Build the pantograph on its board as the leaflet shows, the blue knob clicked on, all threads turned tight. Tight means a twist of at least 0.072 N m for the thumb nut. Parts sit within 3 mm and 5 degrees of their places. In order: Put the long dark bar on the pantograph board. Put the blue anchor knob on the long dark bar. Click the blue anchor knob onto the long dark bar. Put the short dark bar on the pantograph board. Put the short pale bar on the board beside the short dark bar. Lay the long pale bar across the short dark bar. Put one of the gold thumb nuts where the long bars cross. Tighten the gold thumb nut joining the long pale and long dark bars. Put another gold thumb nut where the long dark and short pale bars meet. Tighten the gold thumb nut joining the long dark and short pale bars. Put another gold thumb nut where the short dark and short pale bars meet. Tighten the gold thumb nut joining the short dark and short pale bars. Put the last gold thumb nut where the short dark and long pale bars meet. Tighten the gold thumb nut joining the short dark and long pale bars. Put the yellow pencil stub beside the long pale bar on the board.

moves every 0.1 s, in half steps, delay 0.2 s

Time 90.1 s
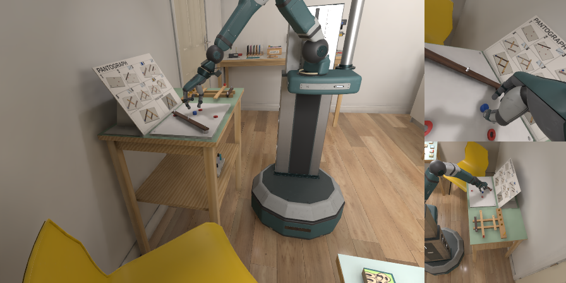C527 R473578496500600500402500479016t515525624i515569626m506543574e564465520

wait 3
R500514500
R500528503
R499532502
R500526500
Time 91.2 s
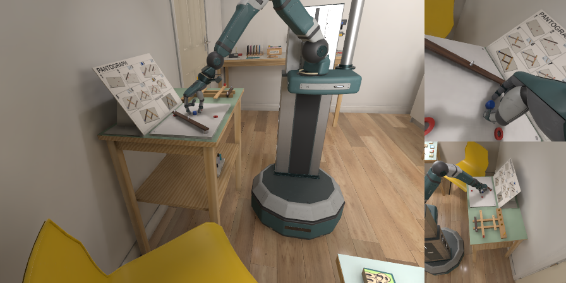C527 R473584497500600500402500479016t515525624i515569626m506543574e561468519

Rt500505500i500494500
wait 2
Rt500504500i501494500
Rt500503500i501494500
Rt500503500
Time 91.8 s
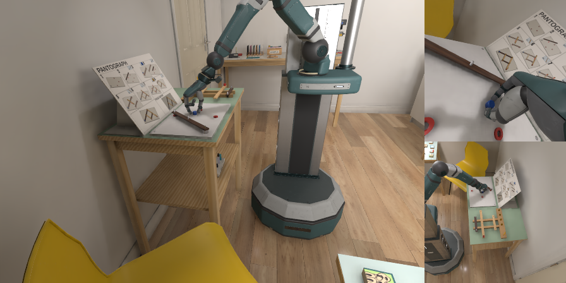C527 R473584497500600500402500479009t515530624i515563626m506543574e561468519

Rt500502499i500497498
Rt500506498i500494497m500500498
Rt501509497i501491496m500500497
Ri501492498
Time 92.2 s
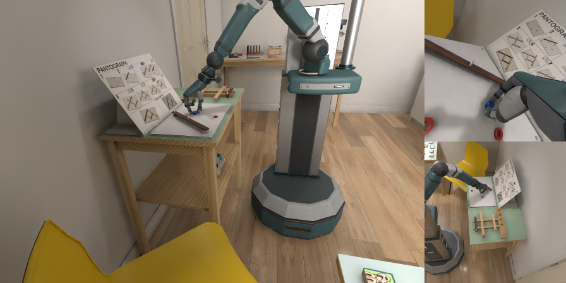C527 R473584497500600500402500479007t515530624i516560626m506543574e561468519

Rm500500497
Rm500500497
Rm500500497
Rm500500497
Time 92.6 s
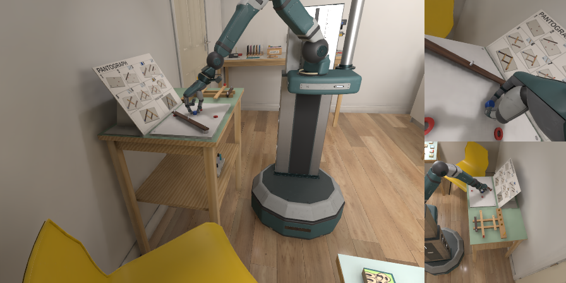C527 R473584497500600500402500479006t516531624i516560625m506544571e561468519

hold
R500486500m500500497
R500460500
R506446484500498500500
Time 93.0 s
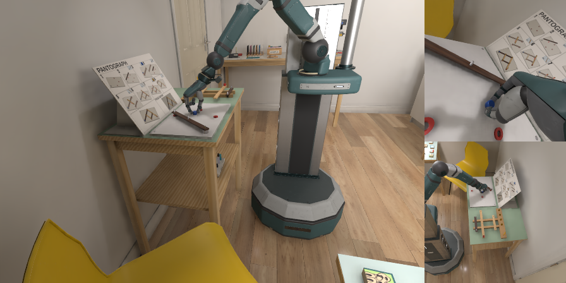C527 R473583497500600500402500479006t516531624i516560625m506544567e561468519

R512448458500492500500m500500497
R517464429500486500500
R521482411500482500500
R525494401500480500500m500501498
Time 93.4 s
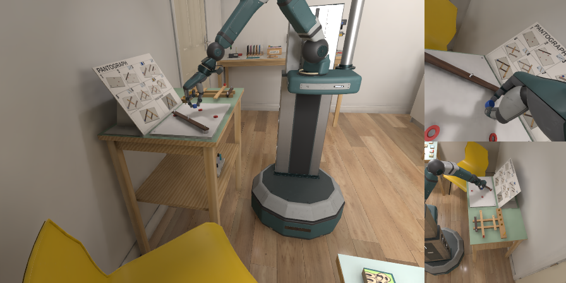C527 R475573489499600500403499474006t516531624i516560625m506544564e567463518

R527500398500480500500
R527500398500480500500
R526500397500480500500
R527500398498482499500
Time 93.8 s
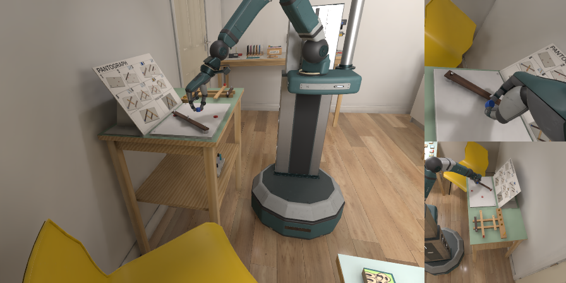C527 R481572466499600500409500458006t516531624i516560625m506545562e568464510

R526500402498484499500
R522506420500486500500
R516520443500490500500
R510522466
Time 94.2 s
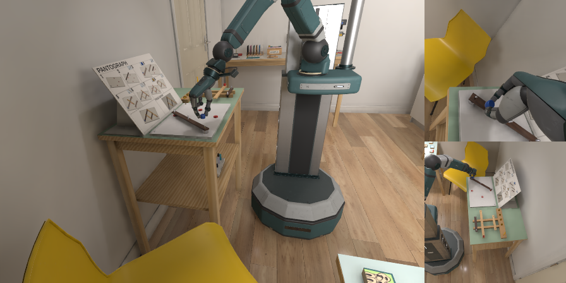C527 R486573449500600500414500449006t516531624i516560625m506545562e569467503

R504512485499498502500
hold
R501498498500500500500
hold
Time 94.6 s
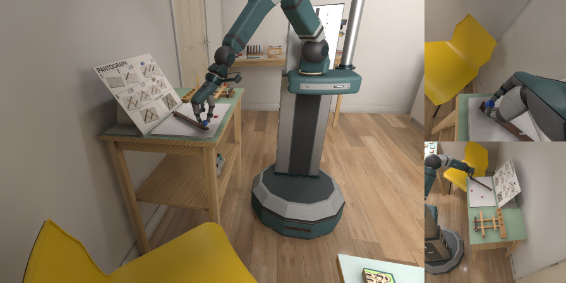C527 R487576445499600500415499447006t516531624i516560625m506545562e568468500

R500500500
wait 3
R499502502
R499504502
hold
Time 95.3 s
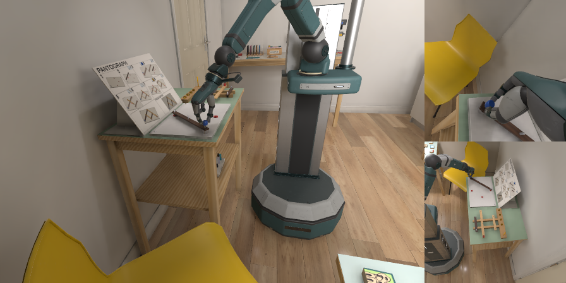C527 R487576445500600500415500447006t516531624i516560625m506545562e568468500

R500502500
R500504500
R500504500
R500504500
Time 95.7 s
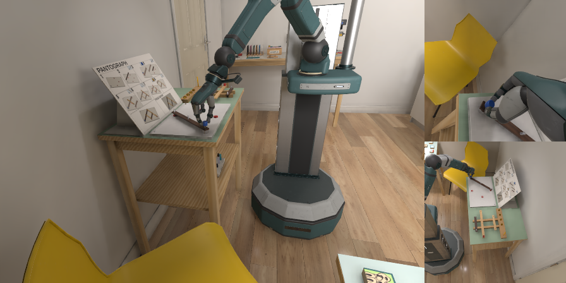C527 R487577445500600500415500447006t516531624i516560625m506545562e567469500

R500504500
R500504500
R500504500
hold
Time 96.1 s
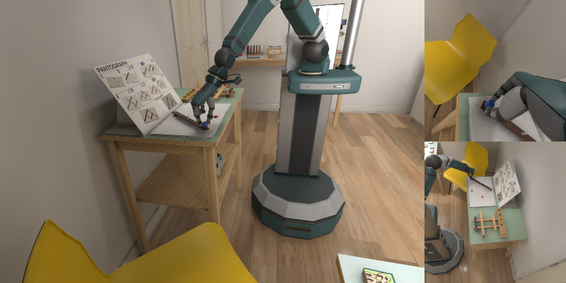C527 R487578445500600500415500447006t516531624i516560625m506545562e567469500

R500502500
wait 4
Rt500504499i501496499
Rt500501500i500499500
Rt500498500i500502500
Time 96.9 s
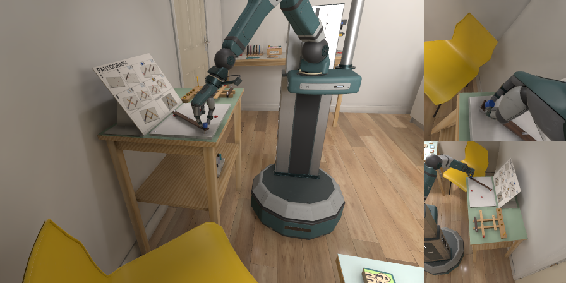C527 R487578445500600500415500447006t516531624i516560625m506545562e567469500

Rt500496500i499504500
R502496501t500491500i500511499m500500502
R500490500t500491500m500499507
R498484499t500495501i500507500m500499505
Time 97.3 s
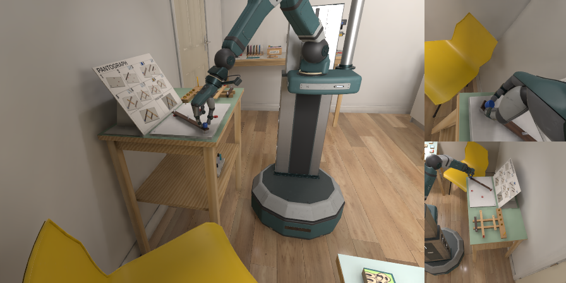C527 R487578445500600500415500447011t515528624i515563626m506545562e567469500

R495480496t500499500m500500506
R491482492m500500506
R485486490
R480496486m500499504
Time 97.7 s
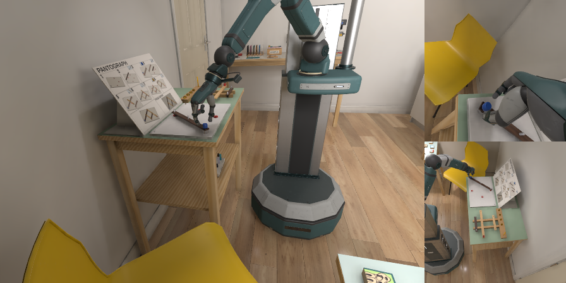C527 R486575445500600500415500447021t515522624i515572625m506544569e568468500

R480502486i500499500m500500502
R488510490
R495512496
R498512499
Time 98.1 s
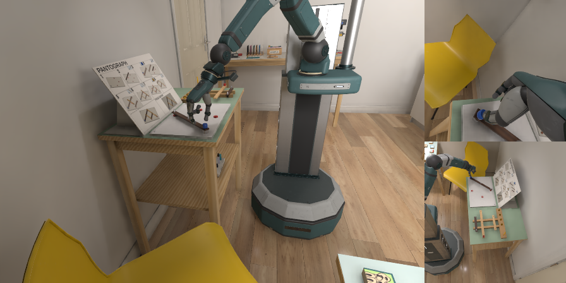C527 R482574442500600500415500447020t515523624i515572626m507543574e565471499

R500512500
R500514500
R500520500
R500524500
